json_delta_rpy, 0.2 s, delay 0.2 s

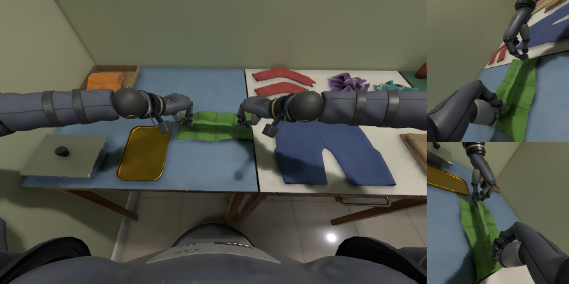R 497 -106 50, 14 14 -98, 70 69 20, 0, tips 17 41 124, 23 53 124, 6 46 125, -10 43 56, -22 42 51. L 507 87 50, 14 -14 -98, -69 70 -20, 0, tips 15 -42 124, 23 -46 124, 2 -47 125, -10 -43 56, -22 -42 51. Base. Head 0 57. Camera 120 0 517, 54 0 -84, 0 -100 0

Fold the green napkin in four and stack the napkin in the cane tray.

{"right": {"position": {"x": -1.2, "y": 0.2, "z": -0.7}}, "left": {"position": {"x": -0.5, "y": 0.0, "z": -0.9}}}
